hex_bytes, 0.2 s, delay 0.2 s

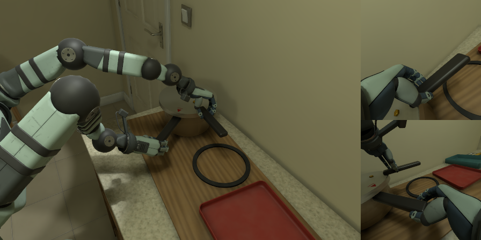R -73 596 640, 29 57 77, 91 9 -41, 27, tips 13 21 104, 18 60 105, 3 61 106, -10 53 102. L 95 546 729, 19 97 -14, -90 11 -43, 27, tips 13 -18 104, 18 -57 106, 4 -58 106, -11 -58 102. Base. Camera 712, 0 62 79, 100 0 0

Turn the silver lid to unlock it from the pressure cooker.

80080080080080080093F8027CC8038038268027FF83480480082A80080080080080080080094A7FC82C8027FF7CE8037FF7D18047FF7D4803800800800
